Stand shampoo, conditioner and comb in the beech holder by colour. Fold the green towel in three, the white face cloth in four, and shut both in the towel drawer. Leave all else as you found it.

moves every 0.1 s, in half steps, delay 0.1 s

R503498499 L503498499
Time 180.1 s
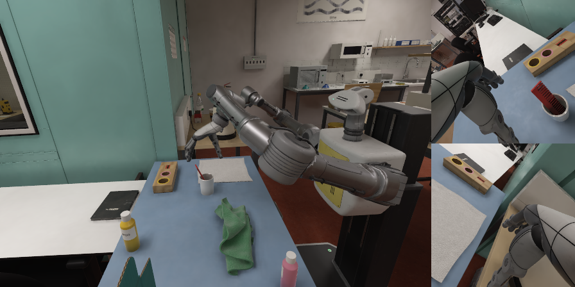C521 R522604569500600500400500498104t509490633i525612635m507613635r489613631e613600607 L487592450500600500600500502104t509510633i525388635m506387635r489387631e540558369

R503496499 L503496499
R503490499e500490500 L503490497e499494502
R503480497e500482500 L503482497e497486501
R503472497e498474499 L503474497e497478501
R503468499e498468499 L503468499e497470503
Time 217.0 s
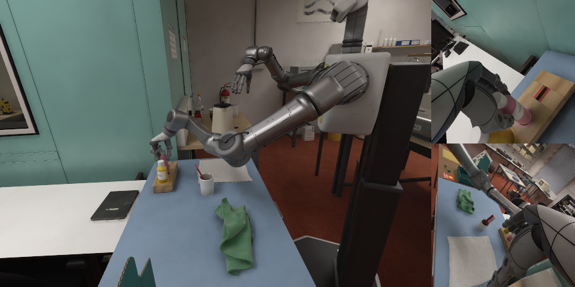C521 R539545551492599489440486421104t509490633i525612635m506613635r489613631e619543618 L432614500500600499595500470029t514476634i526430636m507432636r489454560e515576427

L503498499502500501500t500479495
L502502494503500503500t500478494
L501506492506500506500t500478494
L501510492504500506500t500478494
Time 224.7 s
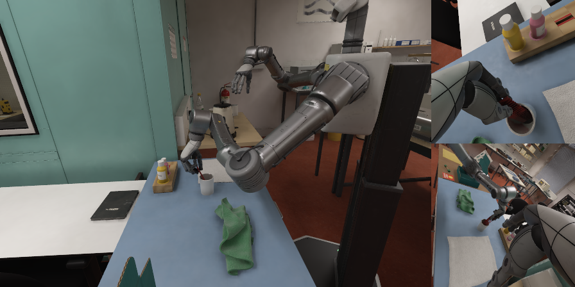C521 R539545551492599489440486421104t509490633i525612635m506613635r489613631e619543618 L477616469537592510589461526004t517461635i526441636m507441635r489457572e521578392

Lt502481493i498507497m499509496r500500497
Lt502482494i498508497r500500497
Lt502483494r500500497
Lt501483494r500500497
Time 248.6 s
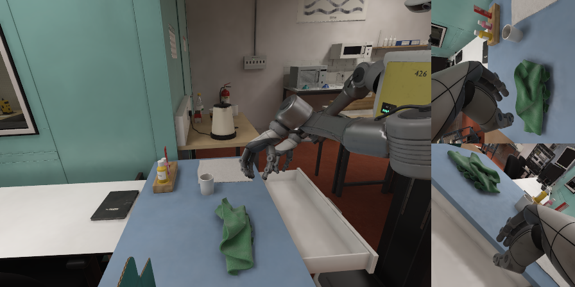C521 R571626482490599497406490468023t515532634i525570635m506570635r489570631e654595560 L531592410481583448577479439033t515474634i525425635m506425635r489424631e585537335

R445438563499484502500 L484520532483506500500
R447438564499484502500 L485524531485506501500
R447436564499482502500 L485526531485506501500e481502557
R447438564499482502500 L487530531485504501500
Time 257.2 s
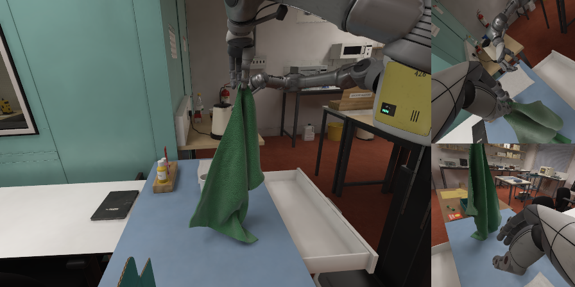C521 R535572483523586455427485434029t515528634i525573635m507574635r489574631e613540574 L520521415497600496497496400000t517458635i525446635m506446636r489449632e583496342

R503498497 L505496498t505464482
Lt505464482
Lt505464482
Lt505464482
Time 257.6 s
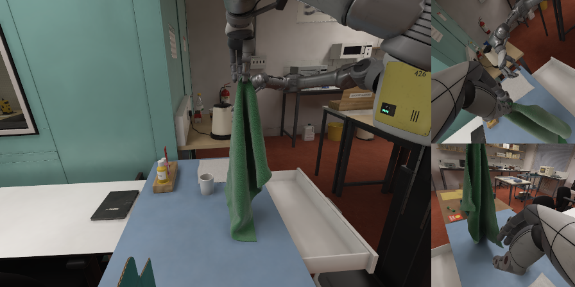C521 R535572482524585454426485434029t515528634i525573635m507574635r489574631e612541573 L521516415500600501494501400000t517458635i525446635m506446636r489449632e583496343

Lt505464482
Lt505464482
Lt505464482
Lt505464482
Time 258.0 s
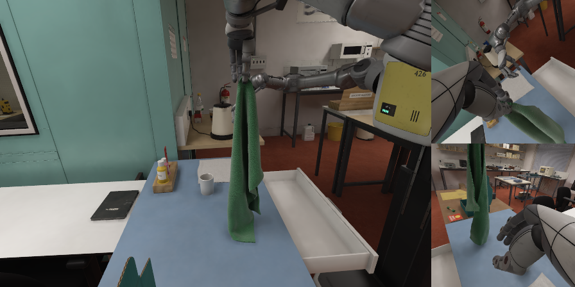C521 R535572482524585454426485434029t515528634i525573635m507574635r489574631e612541573 L521516415500600501495501400000t517458635i525446635m506446636r489449632e583496343

Lt505464482
Lt505464482
Lt505464482
Lt505464482
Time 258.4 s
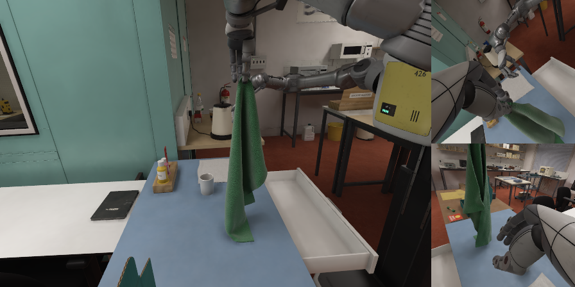C521 R535572482524585454426485434029t515528634i525573635m507574635r489574631e612541573 L521516415500600501495501400000t517458635i525446635m506446636r489449632e583496343

Lt505464482
Lt505464482
Lt505464482
Lt505464482
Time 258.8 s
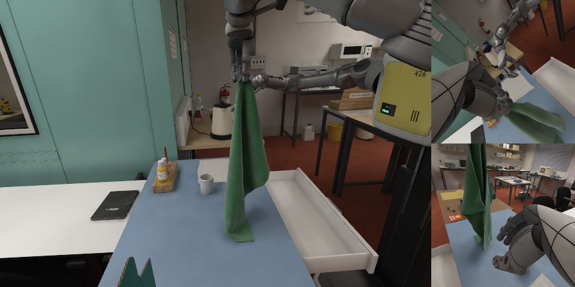C521 R535572482524585454426485434029t515528634i525573635m507574635r489574631e612541573 L521516415500600501495501400000t517458635i525446635m506446636r489449632e583496343

Lt505464482
Lt505464482
Lt505464482
Lt505464482
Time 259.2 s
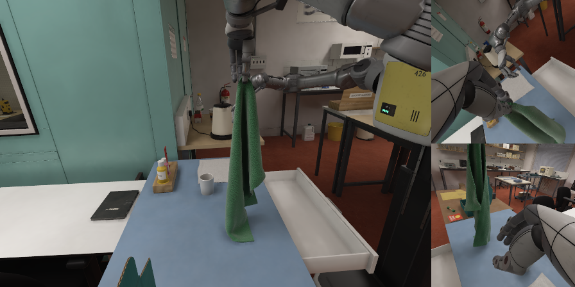C521 R535572482524585454426485434029t515528634i525573635m507574635r489574631e612541573 L521516415500600501495501400000t517458635i525446635m506446636r489449632e583496343

Lt505464482
Lt505464482
Lt505464482
Lt505464482
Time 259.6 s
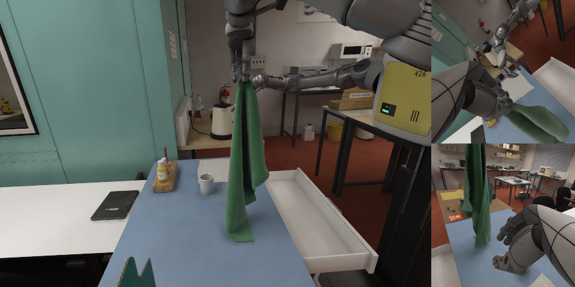C521 R535572482524585454426485434029t515528634i525573635m507574635r489574631e612541573 L521516415500600501495501400000t517458635i525446635m506446636r489449632e583496343

Lt505464482
Lt505464482
Lt505464482
Lt505464482
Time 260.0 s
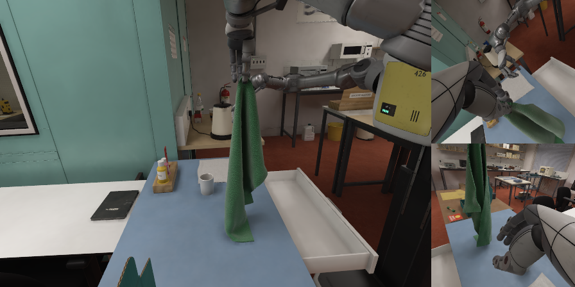C521 R535572482524585454426485434029t515528634i525573635m507574635r489574631e612541573 L521516415500600501495501400000t517458635i525446635m506446636r489449632e583496343

Lt505464482
Lt505464482
Lt505464482
Lt505464482
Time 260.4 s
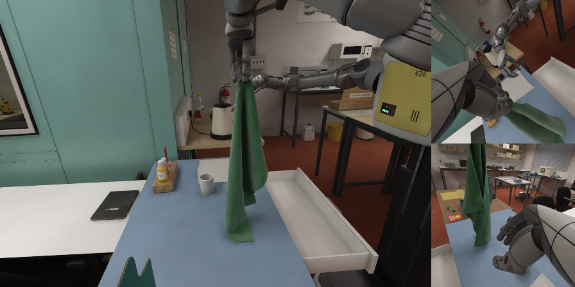C521 R535572482524585454426485434029t515528634i525573635m507574635r489574631e612541573 L521516415500600501495501400000t517458635i525446635m506446636r489449632e583496343

Lt505464482
Lt505464482
Lt505464482
Lt505464482
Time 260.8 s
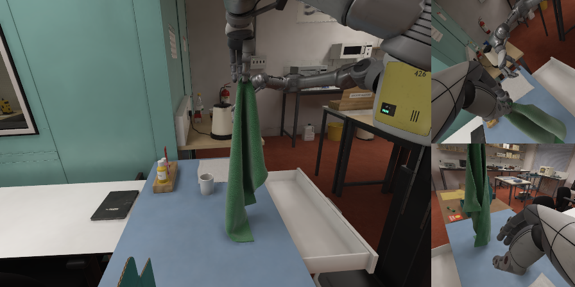C521 R535572482524585454426485434029t515528634i525573635m507574635r489574631e612541573 L521516415500600501495501400000t517458635i525446635m506446636r489449632e583496343

Lt505464482
Lt505464482
Lt505464482
Lt505464482
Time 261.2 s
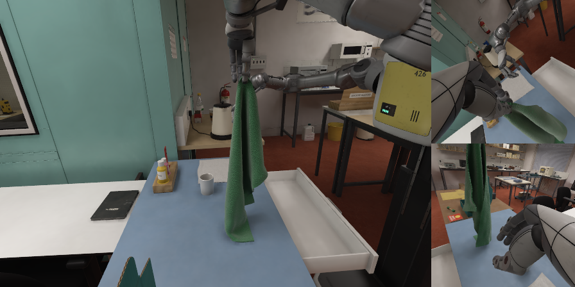C521 R535572482524585454426485434029t515528634i525573635m507574635r489574631e612541573 L521516415500600501495501400000t517458635i525446635m506446636r489449632e583496343

Lt505464482
Lt505464482
Lt505464482
Lt505464482
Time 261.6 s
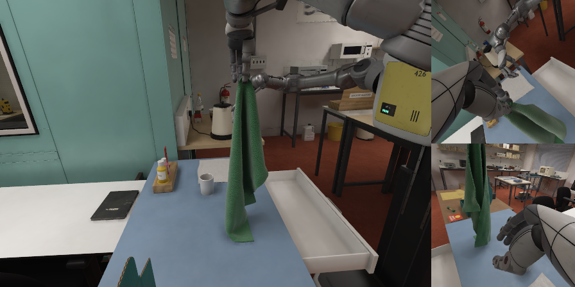C521 R535572482524585454426485434029t515528634i525573635m507574635r489574631e612541573 L521516415500600501495501400000t517458635i525446635m506446636r489449632e583496343

Lt505464482
Lt505464482
Lt505464482
Lt505464482
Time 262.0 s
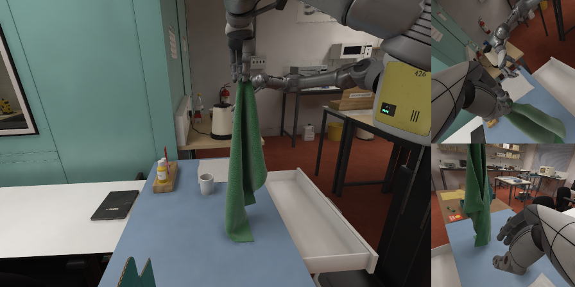C521 R535572482524585454426485434029t515528634i525573635m507574635r489574631e612541573 L521516415500600501495501400000t517458635i525446635m506446636r489449632e583496343

Lt505464482
Lt505464482
Lt505464482
Lt505464482
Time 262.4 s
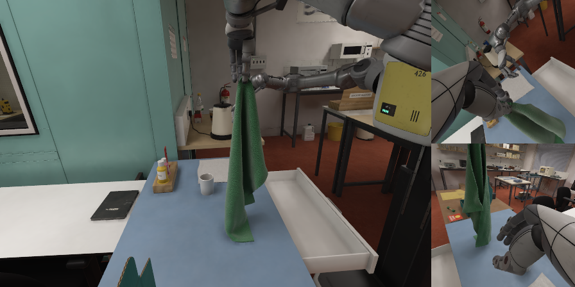C521 R535572482524585454426485434029t515528634i525573635m507574635r489574631e612541573 L521516415500600501495501400000t517458635i525446635m506446636r489449632e583496343

Lt505464482
Lt505464482
Lt505464482
Lt505464482
